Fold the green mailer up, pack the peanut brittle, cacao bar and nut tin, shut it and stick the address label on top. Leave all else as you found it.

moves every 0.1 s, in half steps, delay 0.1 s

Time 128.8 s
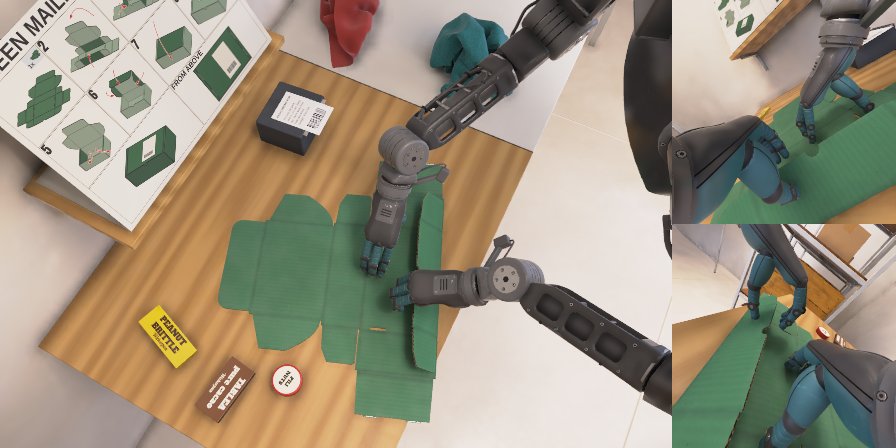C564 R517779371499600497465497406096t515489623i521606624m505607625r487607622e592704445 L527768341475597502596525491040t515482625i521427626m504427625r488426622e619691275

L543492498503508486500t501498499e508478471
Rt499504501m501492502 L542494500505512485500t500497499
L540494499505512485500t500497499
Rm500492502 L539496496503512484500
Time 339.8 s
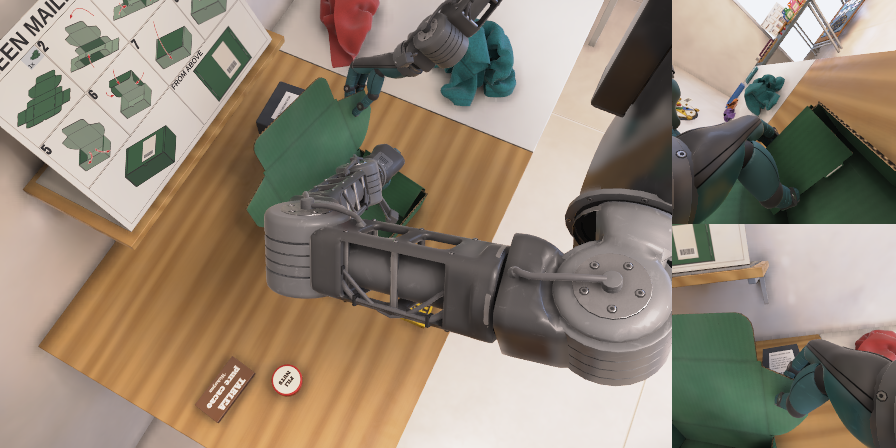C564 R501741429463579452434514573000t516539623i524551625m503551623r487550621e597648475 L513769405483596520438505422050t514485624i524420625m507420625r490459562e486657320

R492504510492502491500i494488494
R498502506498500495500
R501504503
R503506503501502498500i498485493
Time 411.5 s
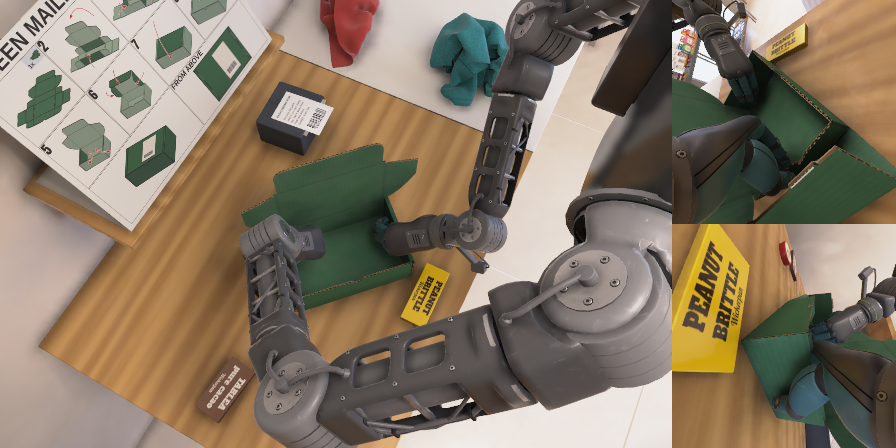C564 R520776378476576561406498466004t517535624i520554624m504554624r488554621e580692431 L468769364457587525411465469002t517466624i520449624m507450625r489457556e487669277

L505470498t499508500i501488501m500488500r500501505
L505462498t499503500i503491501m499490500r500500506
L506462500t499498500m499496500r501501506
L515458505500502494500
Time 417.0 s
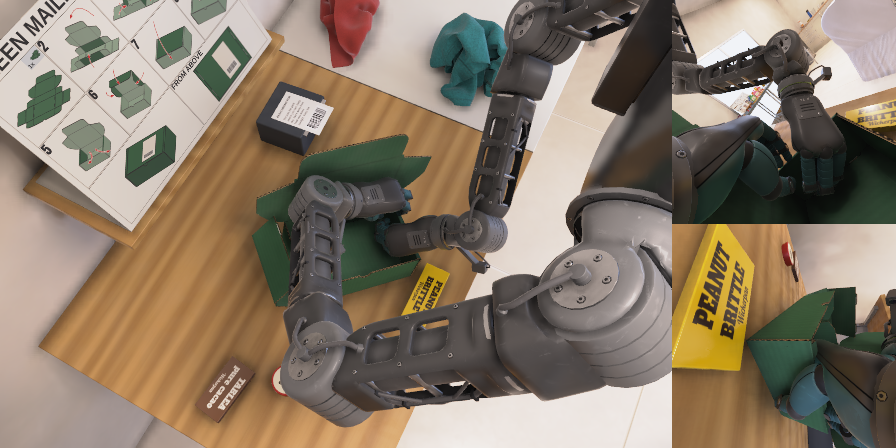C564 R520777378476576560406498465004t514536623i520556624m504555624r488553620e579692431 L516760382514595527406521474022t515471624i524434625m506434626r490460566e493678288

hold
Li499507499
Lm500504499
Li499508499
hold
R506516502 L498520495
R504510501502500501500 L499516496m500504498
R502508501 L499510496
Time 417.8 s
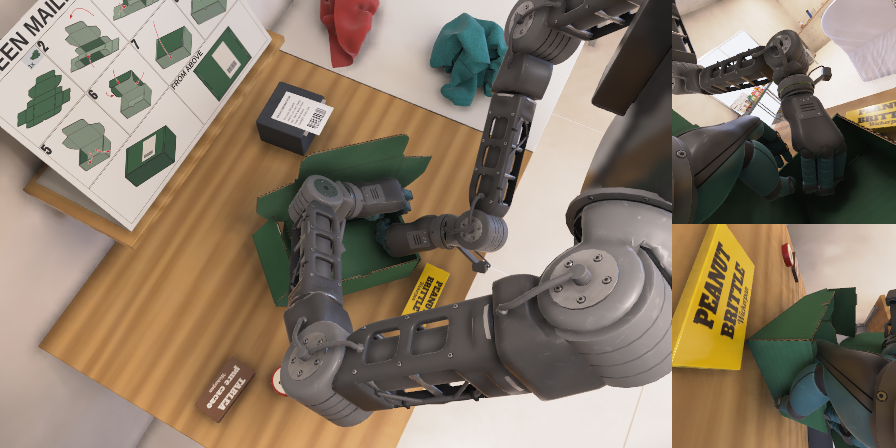C564 R520777378476576560406498465004t514537623i520556624m504555624r488553620e580692431 L516760382514595527406521474021t515471624i524435625m506435626r490460566e493678288

R500504500 L499506496i499506499
R500504500503498497500 L495506496m500498500
R500506500504498493500 L491508495i499504499m500497501
R498506499506500489500 L489508494i499503499
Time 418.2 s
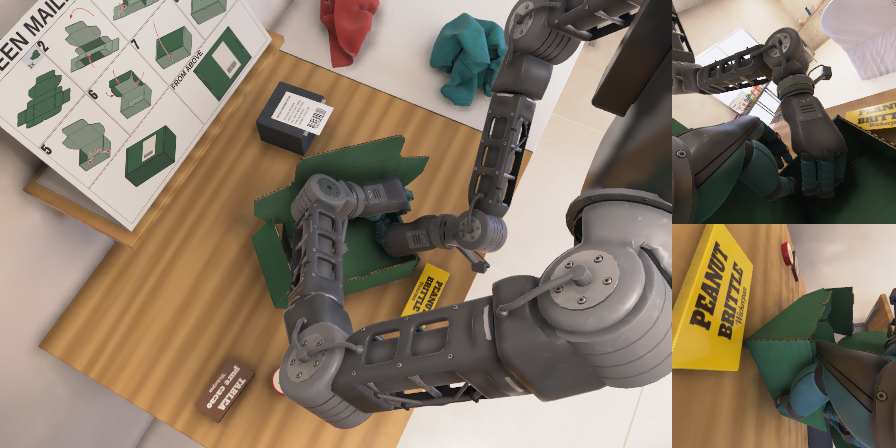C564 R520777378477576561406499465004t515537623i520556625m504555624r488554620e579692431 L516759382512596527406520474018t515471624i523438625m506438624r490460566e492678287

R498506499506500489500 L489508494i500502499
R498506499504498489500 L489510496
R500508500504498489500 L491510497i500501500
R500508500505498491500 L491510497i500501500
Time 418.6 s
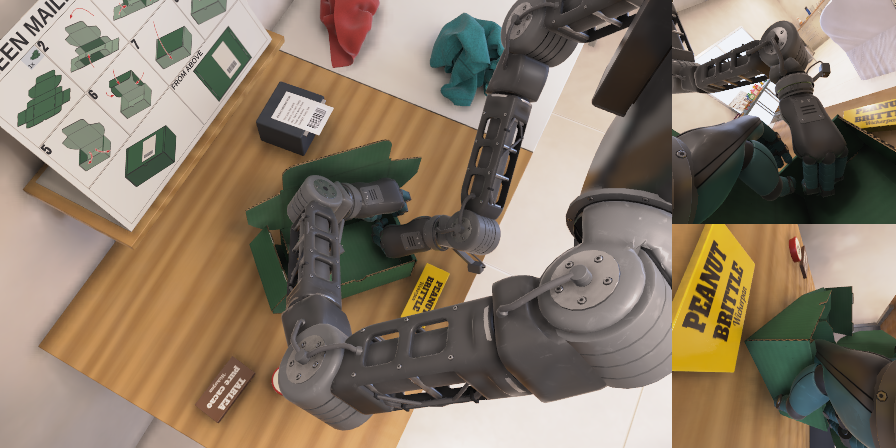C564 R520777377484576563406508466004t515537623i520556625m504555624r488554621e578691430 L514759382512596527405519474020t515471624i523438625m506436625r490460566e492677287

R500508500505498491500 L491510495
Li500501500
Rt502521492 Li500501500
Li500500501
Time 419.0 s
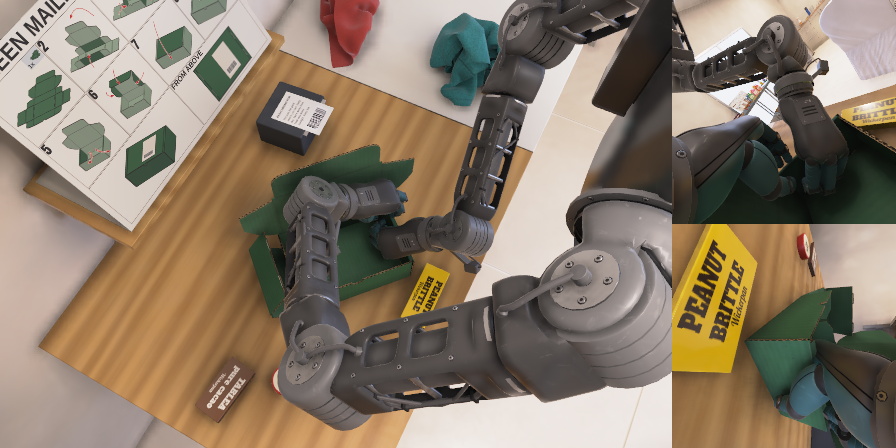C564 R519777377489576564407515466004t515537623i520556625m504555624r488554620e576691429 L513759381512596527405519474020t515471624i523437625m506436625r490460566e492677287

hold
Li500499500
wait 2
L500508500
L500504500
hold
Li501499501
hold
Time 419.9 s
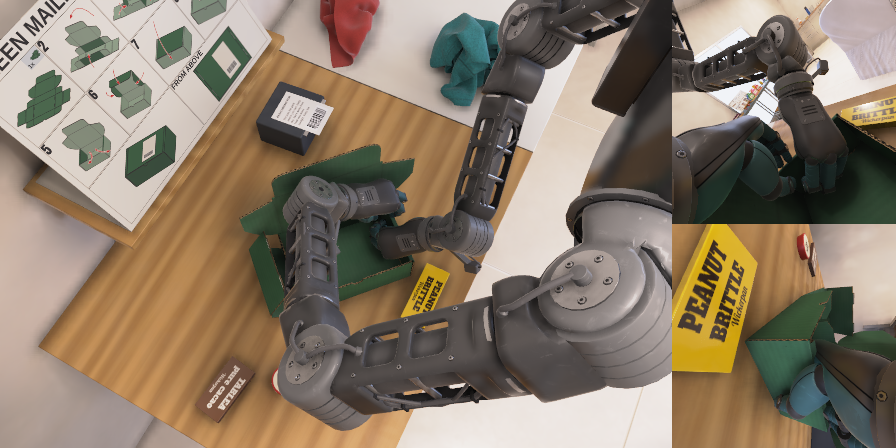C564 R519777377488576564407515466004t514537624i520556625m504555624r488554620e576691429 L513759381512596527405519474020t515471624i524436625m506436625r490460566e492677287

hold
Rt502519493i500491496m500497498 L501504498
Rt502517494i500492497m500498498
Rt501516495i500493498m500498499 Li500499500
Rt501515495m501499499r500500501
Rt501514496i500494498
hold
Rt501513496m500499500r500498499
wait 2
L501510498
Ri500495498 L501514498
L499518497i500499501
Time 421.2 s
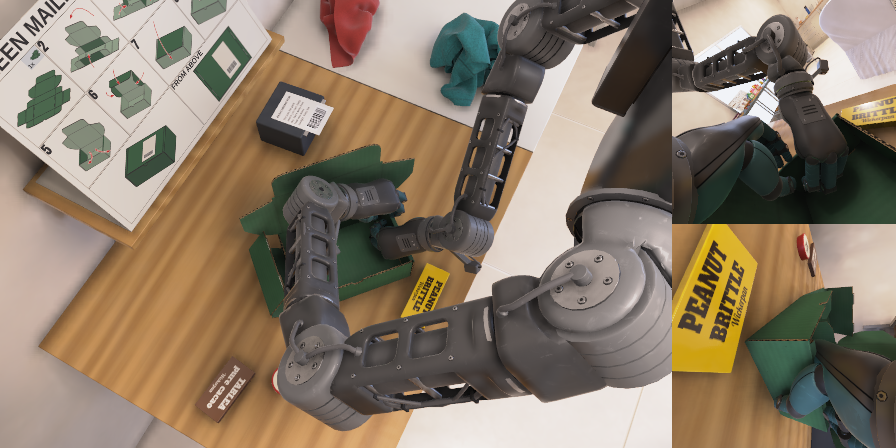C564 R519777377488576564407515466005t514536624i520557625m504556624r488554621e576691429 L513759381512596527405519474021t515471624i524436625m506436625r490460566e492677287

L499522497
hold
hold
Rt501511496
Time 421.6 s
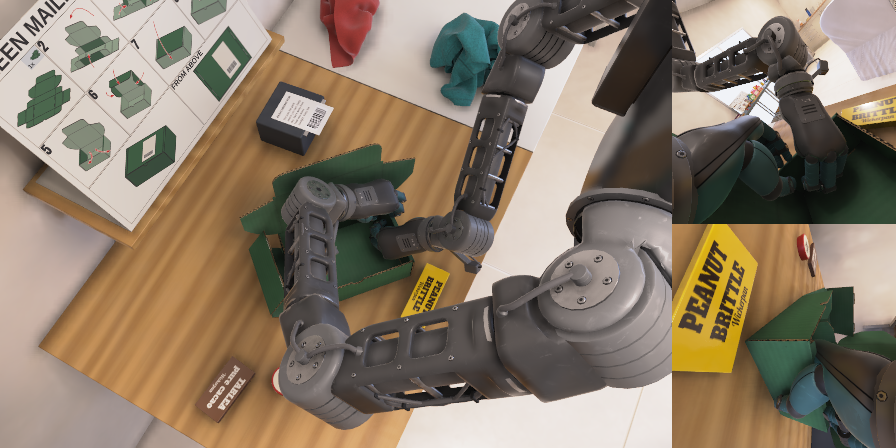C564 R519777377488576564407515466005t514536624i520557625m504556624r488554621e577691429 L512759381513595527406520474021t515471624i524434625m506436625r490460566e492677287

Rt501509497i500496499m500501500r500499500
Rt501508497i500497499
Rt501507498i500498500
Ri500499500
R504506501t501506499 Li499501500
hold
Rt501506499
L501522498i500501501
hold
Rm500501501
Rt501505499
Li500501501
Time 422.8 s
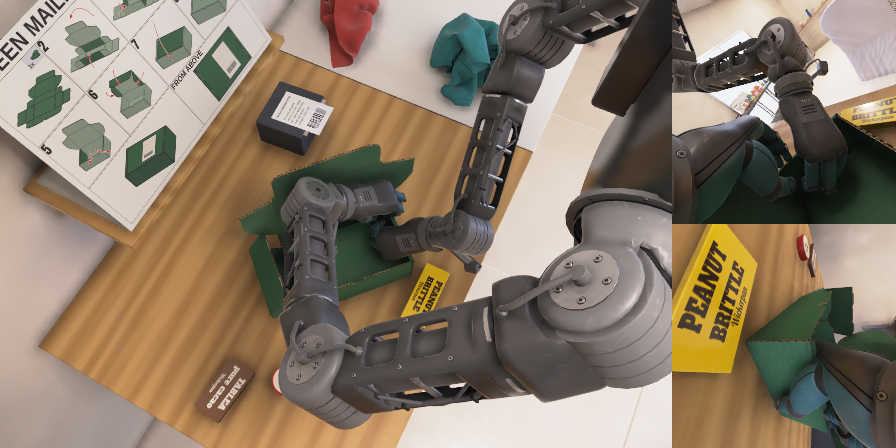C564 R519777377488576564407515465008t514535625i520557625m504558625r488553621e576691429 L512759381513595527406520474021t515471624i523435625m506436625r490460566e493678287

Ri501500500
Rt501504499
Rt500501500i500501500
Rt500499500m500501500r500501500 Li501501500
Rt500497500i499504500m500503500r500504500
Rt500496500i500505500m500504500r500505500
R504506501503500499500
hold
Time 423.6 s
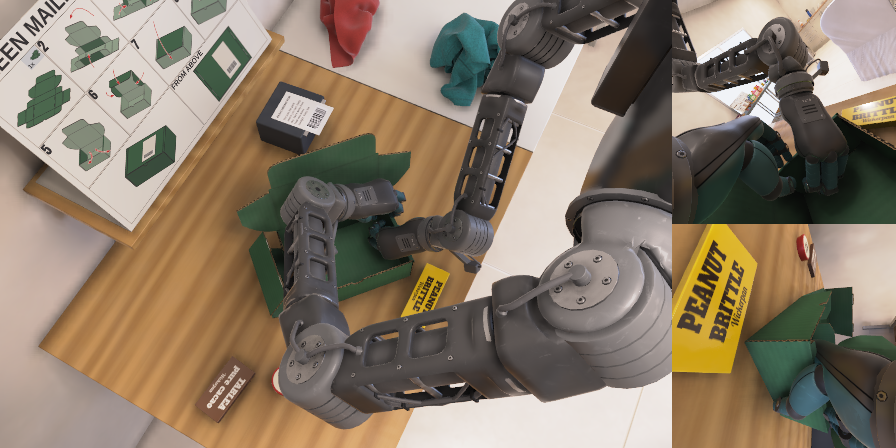C564 R519777377488576564407515465012t514533625i520558625m504560625r488555621e576691429 L512759381513595527406521474021t515471624i524435625m506436625r490460566e493678287

Li500502500
R506506502t500499499i500503501
hold
hold
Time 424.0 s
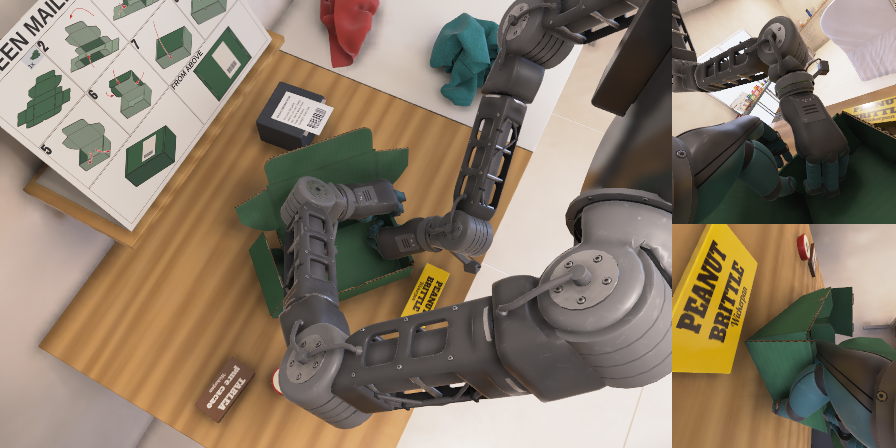C564 R519777377488576564407515465017t514530625i520560624m504562625r488558621e576691429 L512759381513595527406521474021t515471624i524435625m506436625r490460566e493678287

Ri500503501 Li499502501
hold
Rt501503500i501502501m500499500r500499500
Rt501508498i501499500m500498499
Rt502511497i501497499m500497499
Rt501507498i500498499m500498499
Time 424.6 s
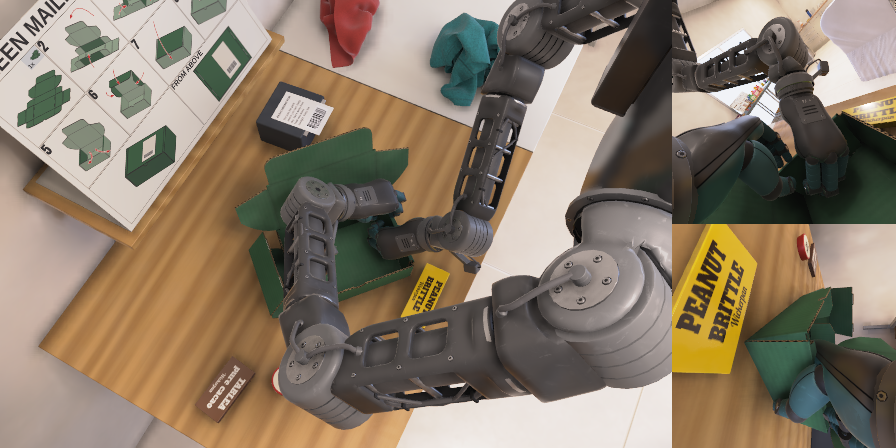C564 R519777377488576564407515465014t515532624i520560625m504561625r488558621e576691429 L512759381513595527406521474021t515471624i523435626m506436625r490460566e493677287

Rt500503500i500499500m500499500 L503522499
Rt500502500i500498500 L503516499
L503510499
Rt500501500i501499500r500499500 L503504499i500501499
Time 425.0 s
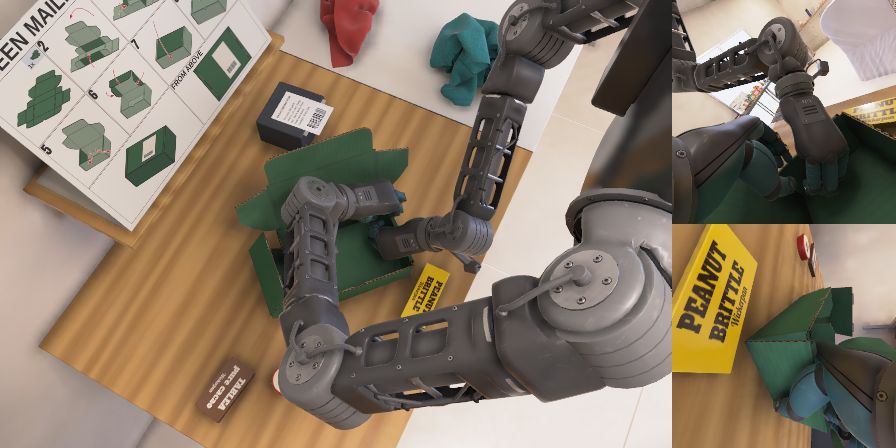C564 R519777377488576564407515465011t515534623i520560624m504559624r488557621e576691429 L513759381513595527406520474020t515471624i523436626m506436625r490460566e492677287

Ri501500500 L503498499e492492497
Rt500499500i500501500 Li501500499
L500498500
Rm500501501
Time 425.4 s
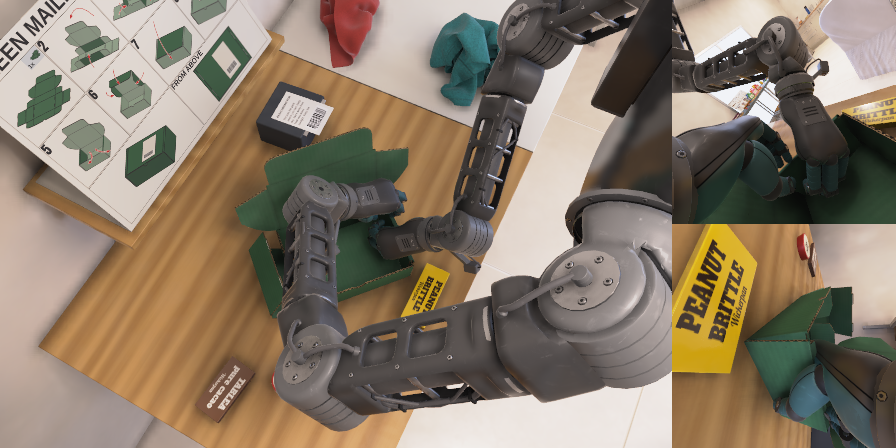C564 R519777377488576564407515466012t515533624i520560624m504559624r488557621e576691429 L513759381511596527405519474020t515471624i524436625m506436625r490460566e491676287

Rt500499501 Li500499500
Rt500501500i501500500
Rt500505499i500497499m500499499
Rt501510497i500495499m500497499
Rt501510497i500494498
Rm500497499r500499500
Ri500495499
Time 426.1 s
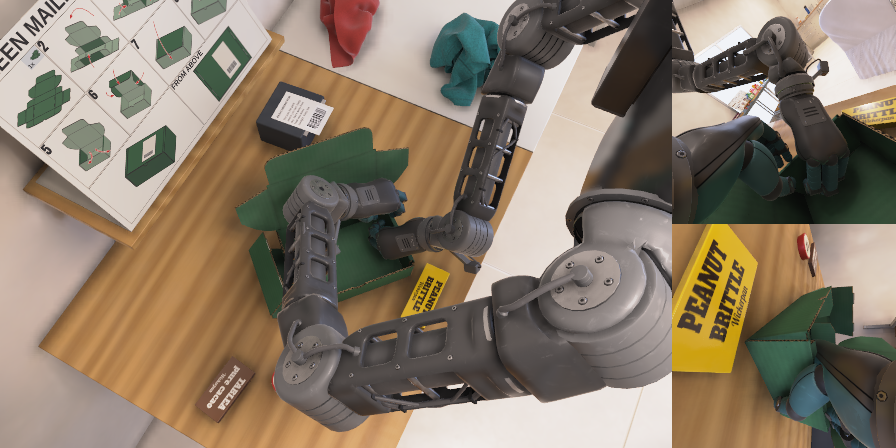C564 R519777377489576564407515466008t515535623i521558624m504558624r488556621e576691429 L513759381511596527405518474021t515471624i524435625m506436625r490460566e491676286

Ri500495499
Rt501508498
Rm500498500r500499500
hold
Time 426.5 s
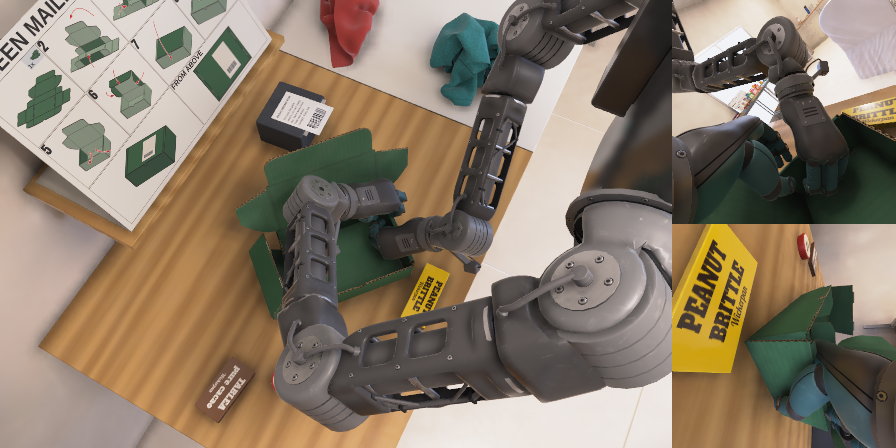C564 R519777377489576564407515466006t515536623i521557624m504557624r488556621e576691429 L513759381511596527405518474021t515471624i524435625m506436625r490460566e491676286

Rt501509497i500495498
Ri500494498m500498499r500499500
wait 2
L491480490499500502500t500502500i500497500m500497500
L478464478498500506500
L460472463496498518500
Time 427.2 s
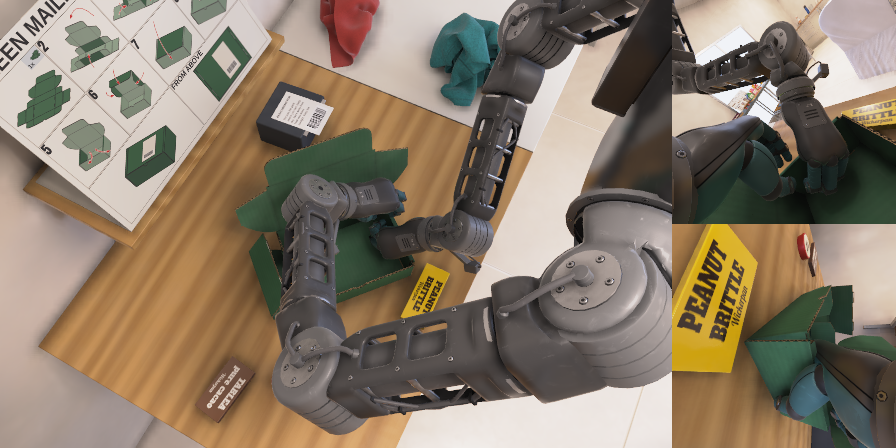C564 R519777377489576564407515466006t515536623i521557624m504556624r488555621e576691429 L511756380510596527405517474023t515472624i524434625m506434625r490460566e491675285

L451492452493498527500
L445500445492498531500
L442502446492498531500e485460463
L445504445491498533500
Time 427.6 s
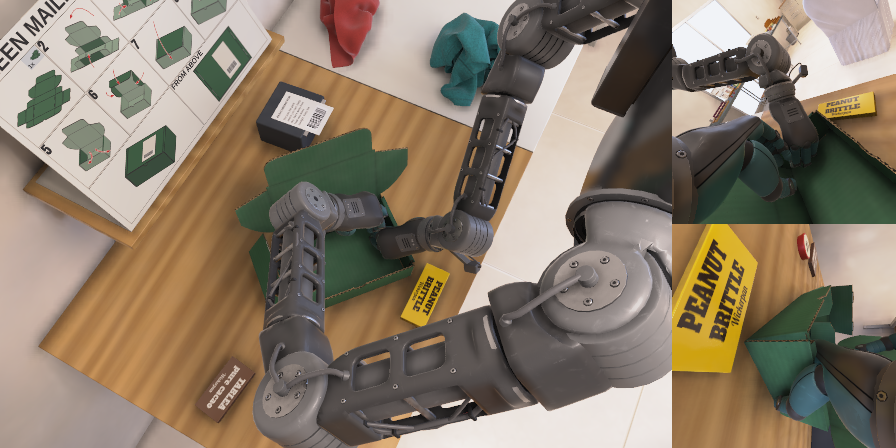C564 R519777377488576564407515466006t515536623i521557624m504556624r488555621e576691429 L499754369491597522404497472026t515473624i524432625m506433625r490460566e487668276

L442504446491498533500
L445506445491496533500
L448504448492496531500
L467502468494498519500
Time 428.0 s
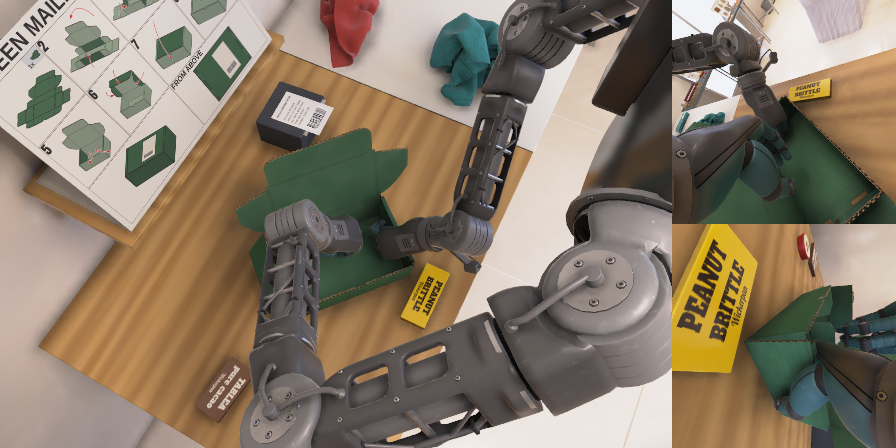C564 R519777377488576564407515466006t515536623i521557624m504556624r488555621e576691429 L486754358467593516409472470026t515473624i524432625m506433625r490460566e485661269

hold
hold
hold
hold
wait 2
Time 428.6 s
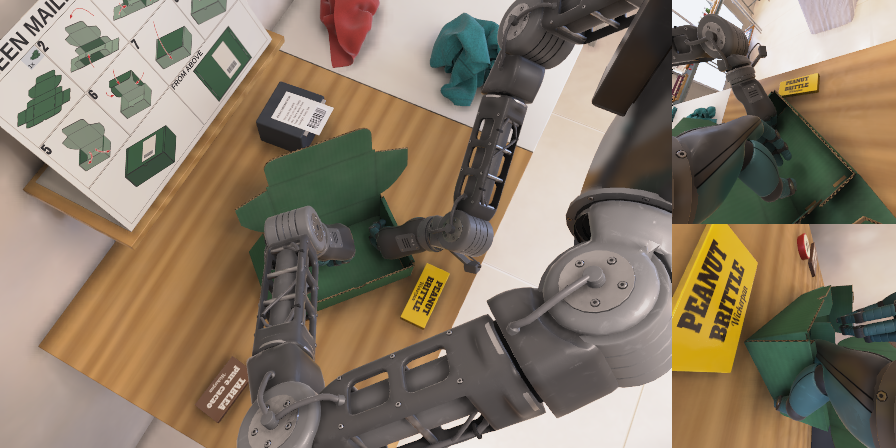C564 R519777377488576564407515466006t515536623i521557624m504556624r488554621e576691429 L483754355462591514410467470026t515473624i524432625m506433625r490460566e485660267

L502502501
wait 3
L486508491499498502500
L470516483499496504500
L460518480498494506500
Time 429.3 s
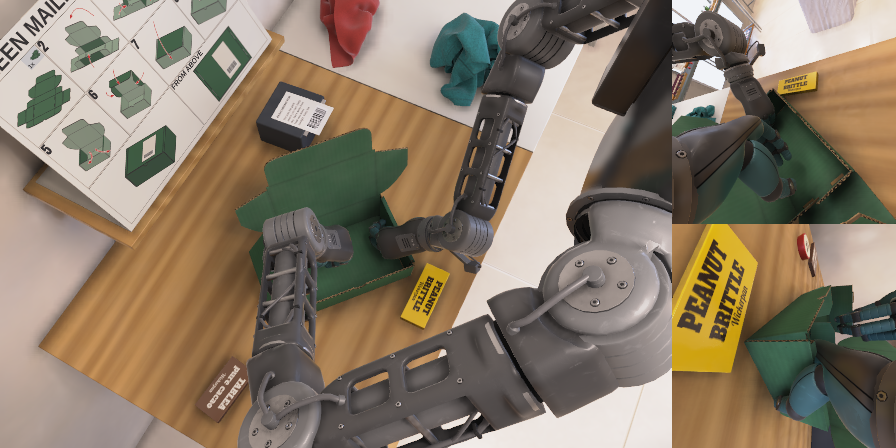C564 R519777377488576564407515466006t515536623i521557624m504556624r488554621e576691429 L481756354461591514411466470026t515473624i524432625m506433625r490460566e485660267

L462516483499494504500
L465514484
L471512486
L482518490
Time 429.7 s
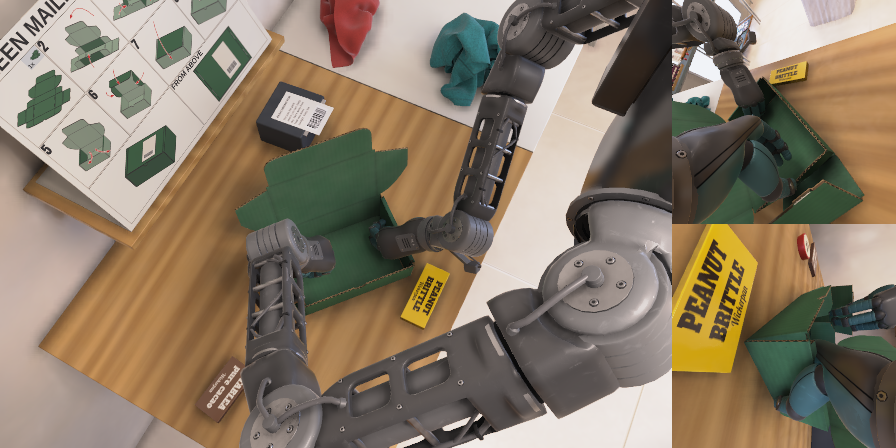C564 R519777377488576564407515466006t515536623i521557624m504556624r488554621e576691429 L473759351458590512413464467026t515473624i524432625m506433625r490460566e485660266

L491526495e499506508
Rt500509498m500497499 L498532499e500508513
L500530500
L503532499
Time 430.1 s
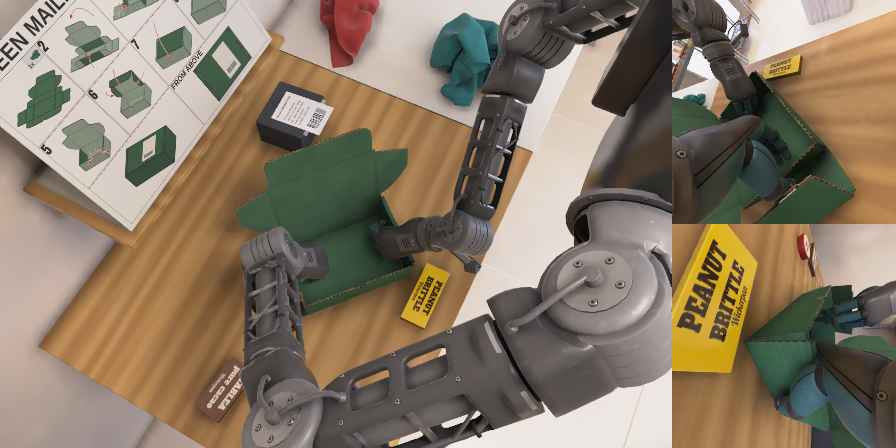C564 R519777377488576564407515466006t515536624i521557624m504556624r488554621e576691429 L470764350458590512413464467026t515473624i524432625m506433625r490460566e486662268

L502530501
L502518501
L501506498
hold
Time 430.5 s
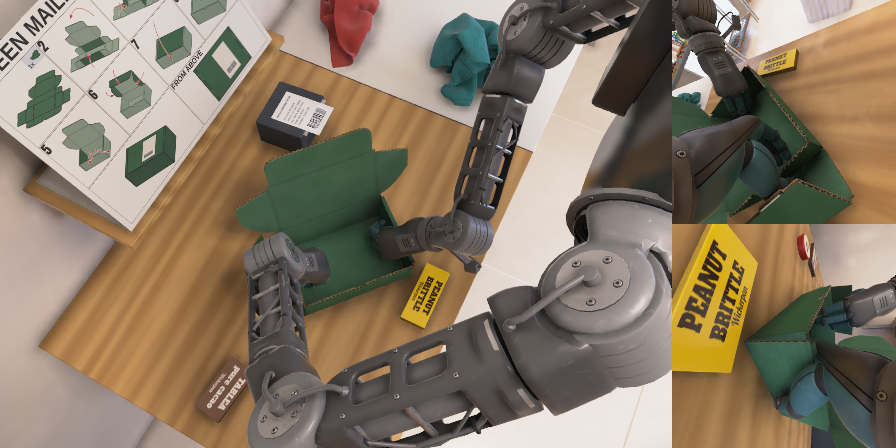C564 R519777377488576564407515466006t515536624i521557624m504556624r488554621e576691429 L471769350458590512413464467026t515473624i524432625m506433625r490460566e487664270

hold
Lt500495500i500504500m500505500
hold
Li500504500
Lt500496500i500504500m500505500
Lt500497500i500504500m500505500
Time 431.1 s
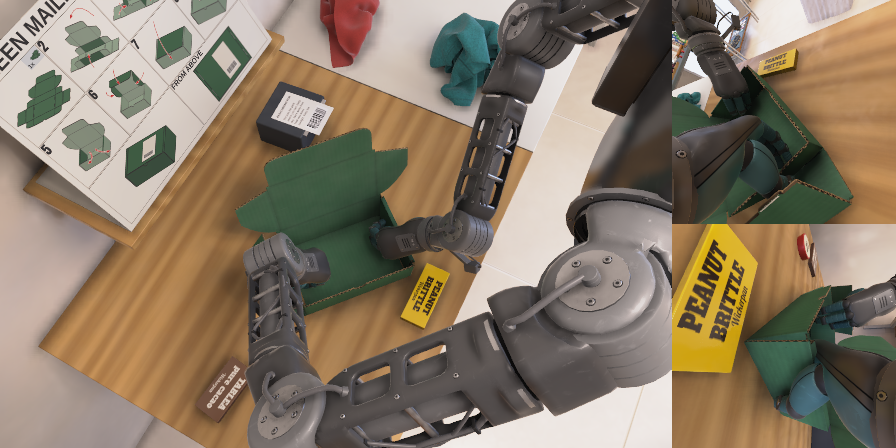C564 R519777377488576564407515466006t515536624i521557624m504556624r488554621e576691429 L471769350458590512413464467018t515469624i524436625m506437625r490460566e487664270

Lt500497500i500504500m500505500
Lt500496500i500504500m500505500
Li500504500m500505500
Lt500496500i500505500m500505500
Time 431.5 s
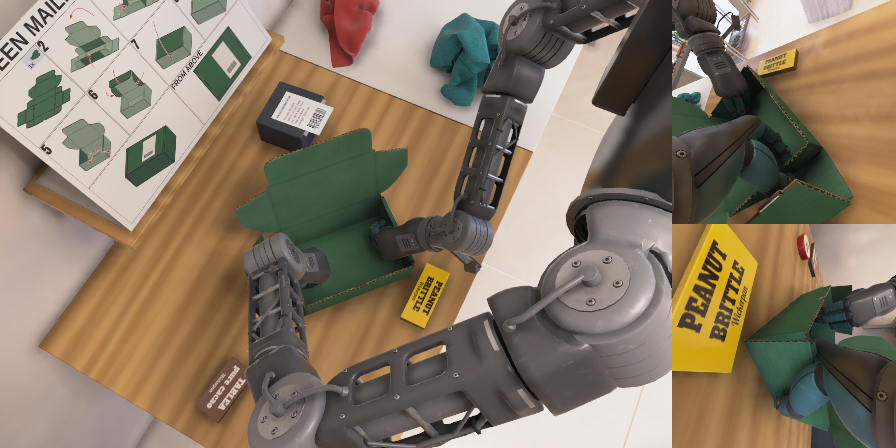C564 R519777377488576564407515466006t515536624i521557624m504556624r488554621e576691429 L471769350458590512413464467010t515466624i524440625m506442625r490460566e487664270

Lt500496500i500505500m500505500
Lt500499500i500505500
Li499502500m500501500
Lt501486495i498505497m499506496r500500499
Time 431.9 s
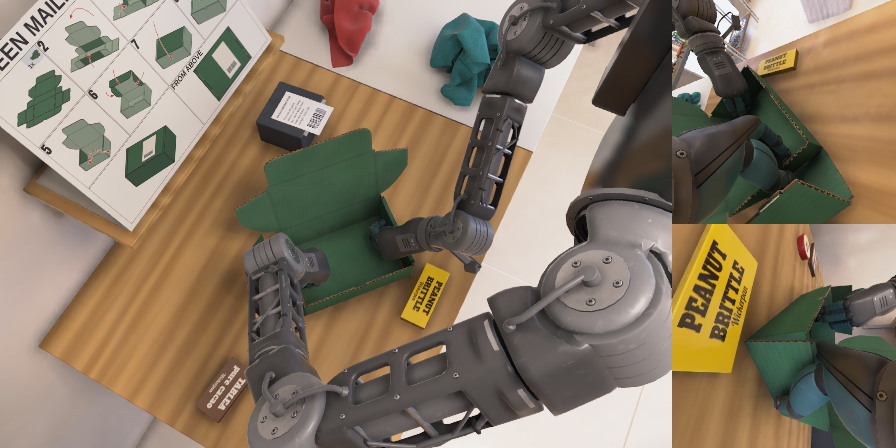C564 R519777377488576564407515466006t515536624i521557624m504556624r488554621e576691429 L471769350458590512413464467002t515464625i524445626m507447626r490460566e487664270

Lt503473489i497510495m499511493r500500497
Lt505466483i497515493m498515491
Lt504468484r500500497
L501502498499500502500m497516491r500500497
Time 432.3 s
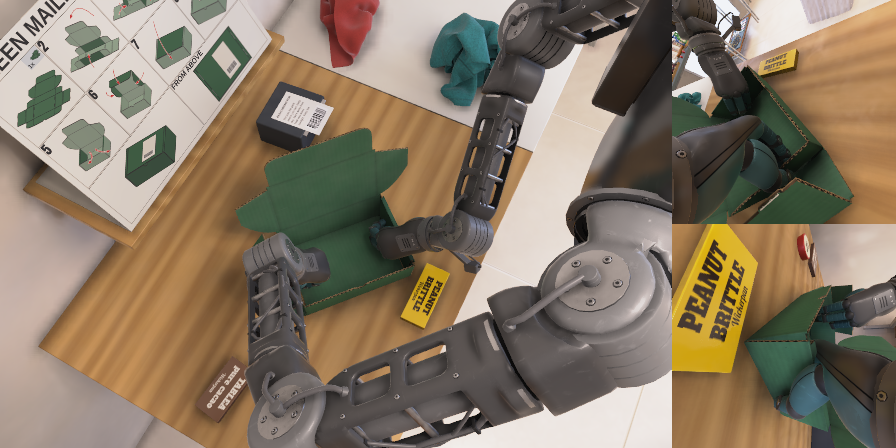C564 R519777377488576564407515465006t515536624i521557624m504556624r488554621e576691429 L471769350459590512413464467000t516461624i524447625m508447625r490460563e487664270

L501502498i495513494
Lr500500497
hold
Lr500499497
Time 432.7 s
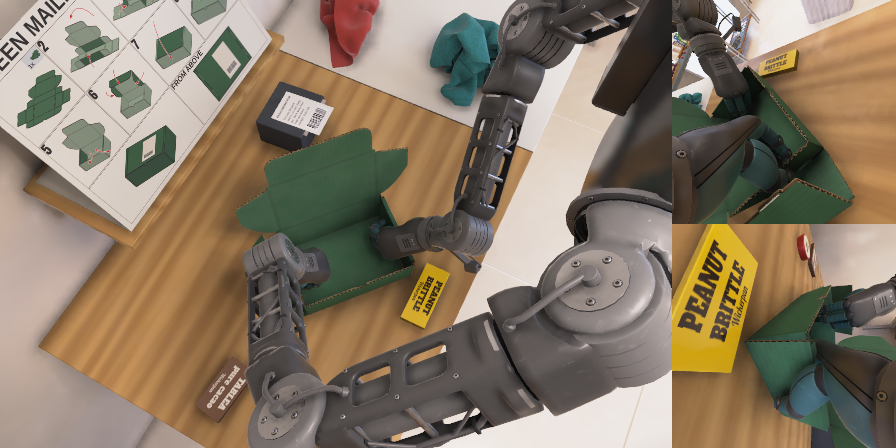C564 R519777377488576564407515465006t515536624i521557624m504556624r488554621e576691429 L471769350459590512412465467000t516461624i525447625m506447625r490460560e487664270

hold
hold
Lr500499498
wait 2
L499502502497500501500r499499499
L499504504493500502500
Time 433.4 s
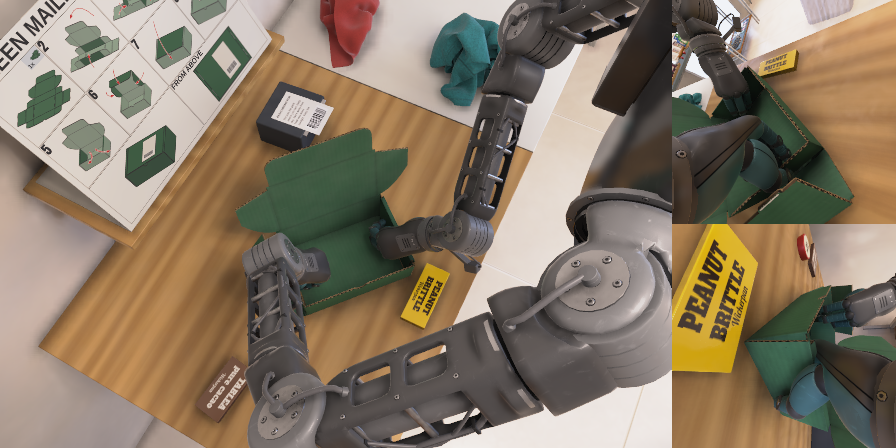C564 R519777377488576564407515465006t515536624i521557624m504556624r488554621e576691429 L471769350459590512412465467000t515461624i525447625m506448625r490458556e487664270

L498504506491498501500
L498504506489498501500
L498504506489500501500
L498506506489500501500
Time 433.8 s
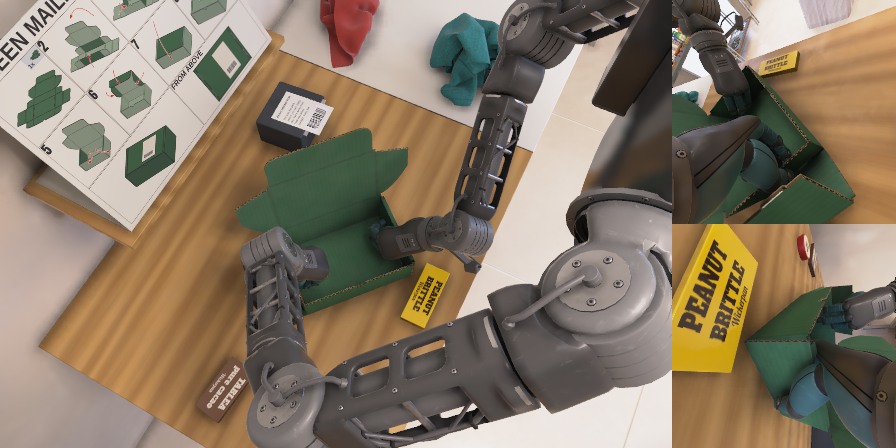C564 R519777377488576564407515465006t515536624i521557624m504556624r488554621e576691429 L471770350461592507412464469000t515461624i525447625m506448625r489457555e486665273

L499508504491500501500
L499510502
L500508500
hold
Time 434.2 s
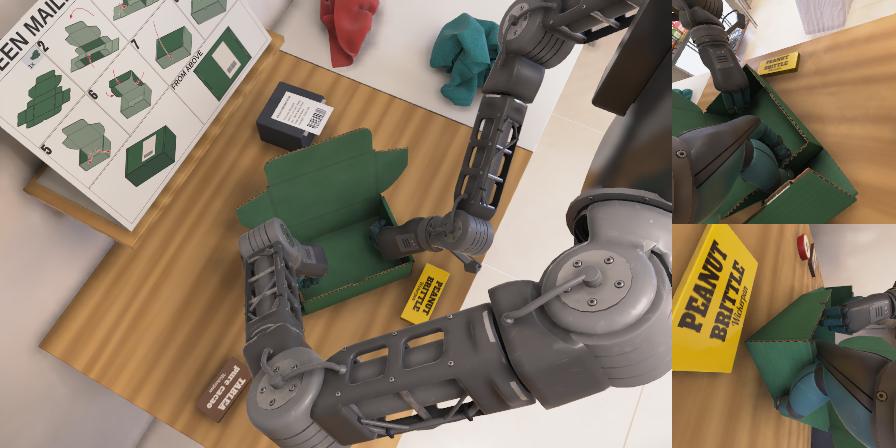C564 R519777377488576564407515465006t515536624i521556624m504556624r488554621e576691429 L470771351462592502411464471000t515461624i525447625m506448625r489457555e486666277

hold
L502502501t501484494i498507497m499508496
L502500501t501500500i500501500m500501500
Lt500502500i500498500m500498500
L500498500t500504500i500496500m500495500
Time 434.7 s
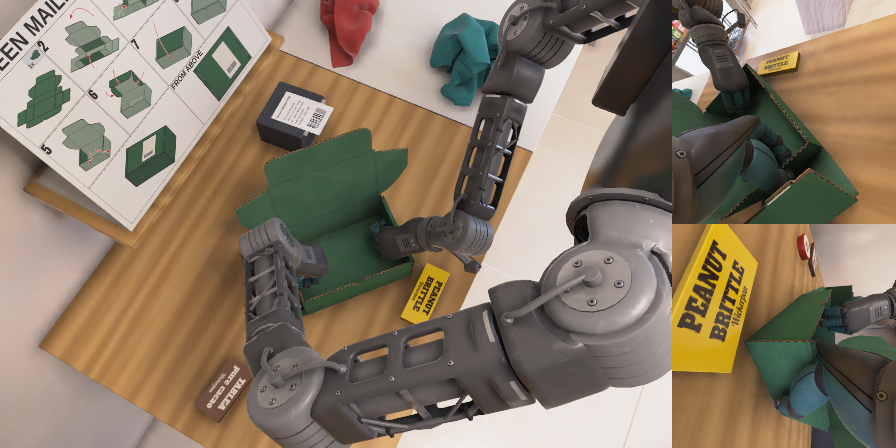C564 R519777377488576564407515466005t515536624i521556624m504556624r488554621e576691429 L470771351462592502411464471000t515462624i525447625m505448625r489457555e486666277

L497494509501500503500t499509500i501489500m500487500r500501503
L492488523t499512500i501486500m500486500r501502506
L492486529504500501500t500508500i499490500m501490500r501502508
L492488531504498501500t500503500
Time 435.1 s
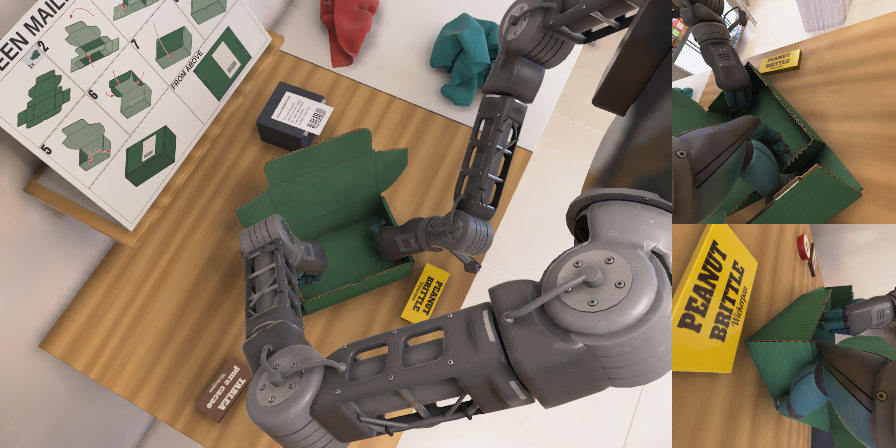C564 R519777377488576564407515466006t515536624i521556624m504556624r488554621e576691429 L469770354460592503412463471019t515471624i525437625m506437625r490458558e485666278

L492492529504498501500r500501505
L489494532
L489498532502498501500
L490498530
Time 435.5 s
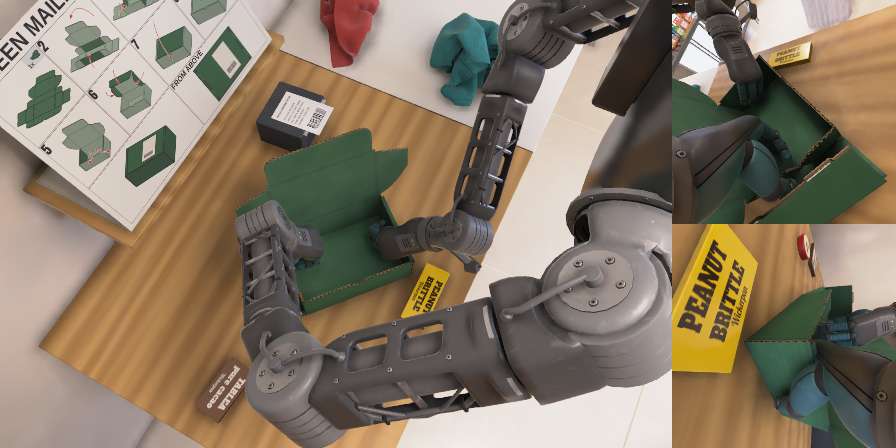C564 R519777377488576564407515466006t514536624i521556624m504556624r488554621e576691429 L468768360460591505412463469026t515474624i524433625m507432625r490460565e485666282

L496500518502498501500
hold
hold
hold
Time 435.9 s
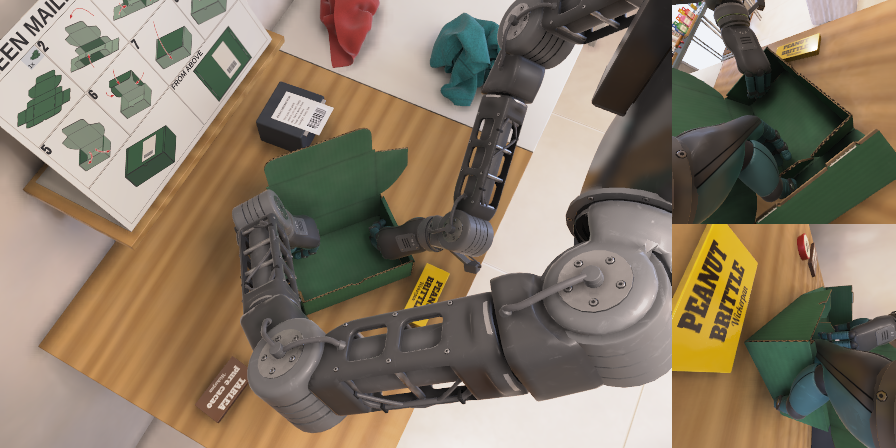C564 R519777377488576564407515466005t514536624i521556624m504556624r488554621e576691429 L466768364459591505413463468026t515474624i524433625m507432625r490460566e485667285

Lt500495500i500503500m500505500
hold
Lt500495500m500505500
Lt500496500i500503500m500505500
Lt500496500i500503500m500505500
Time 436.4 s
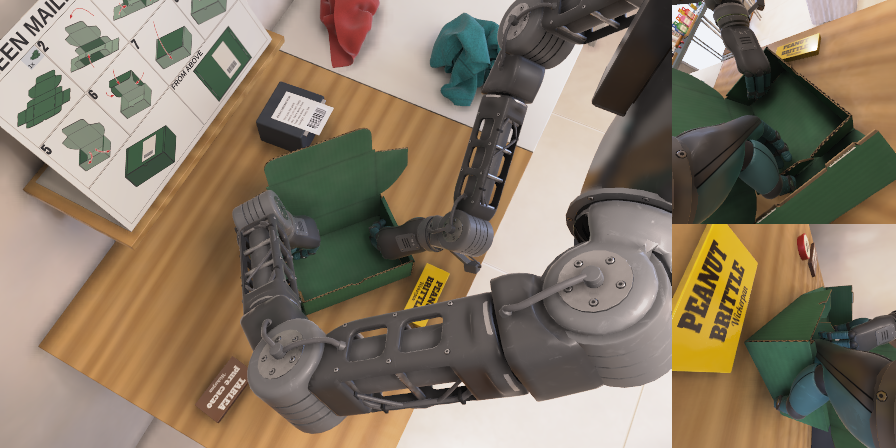C564 R519777377488576564407515466005t515536624i521556624m504556624r488554621e576691429 L466768364459591505413463468018t515469624i524435625m507437625r490460566e485667285

Lt500496500i500503500m500505500
Lt500496500i500503500m500505500
Lt500496500i500503500m500505500
Lt500496500i500503501m500505500
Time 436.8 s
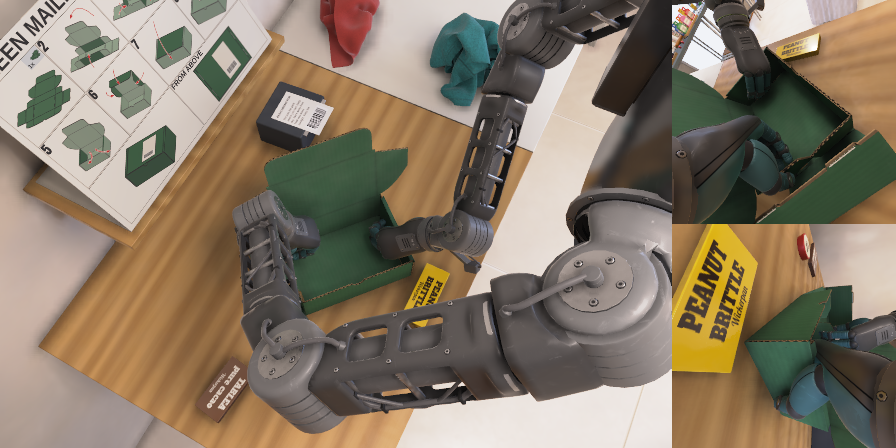C564 R519777377488576564407515466005t515536624i521556624m504556624r488554621e576691429 L466768364459591505413463468010t515465624i524439625m507443625r490460566e485667285

Lt500495500i500504501m500505500
Rt501510497i499495499 Lt500495500i500504500
Lt500500499i500507500m500500499
L500500500t500501499i500507499
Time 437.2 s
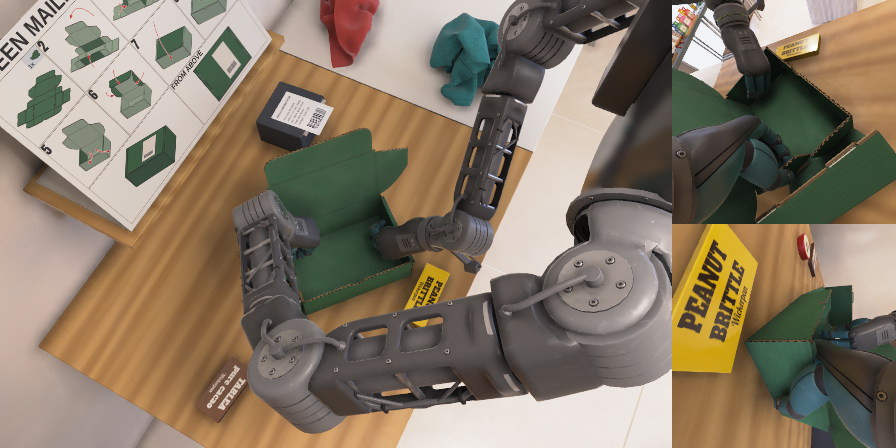C564 R519777377488576564407515466005t515536624i521556624m504556624r488554621e576691429 L466767364459591505413463468003t515463625i524442626m507447626r490460566e485667285

Lt500490497i499504498m499505498
Lt502475491i498507496m499511495r500499498
Lt504464484i496512494m498516492r500500497
Lt504465483i496516493m498517490
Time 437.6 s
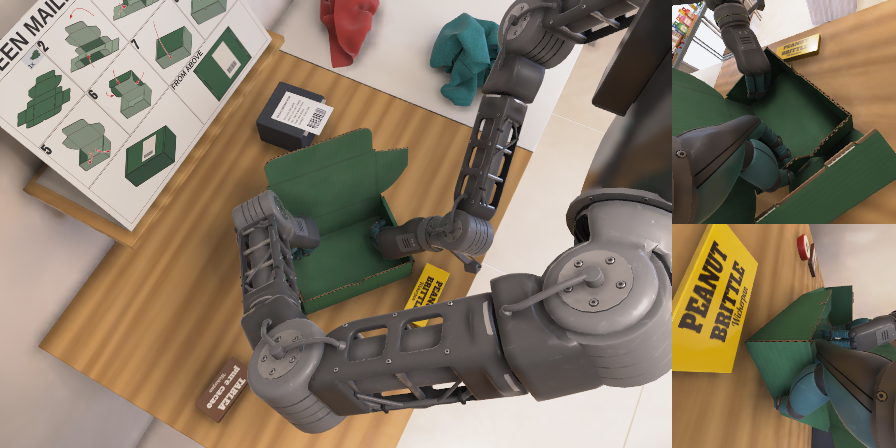C564 R519777377488576564407515465005t514536624i520556625m504556624r488554621e576691429 L466767364460591505413463468000t516462624i524445625m507448625r490460565e485667285

Lm497518490r500500497
Lr500500497
Lm498518489
Lt503467483r500500497
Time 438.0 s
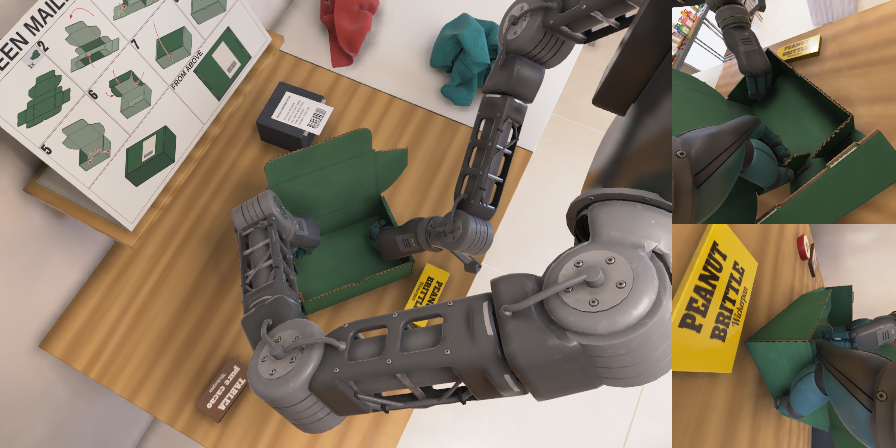C564 R519777377488576564407515465005t514536624i520557625m504556624r488554621e576691429 L467767364460592506412464468000t516460624i523445625m507447626r490460562e485667285

hold
hold
Lm498519489r500499498
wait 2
Lr500499499
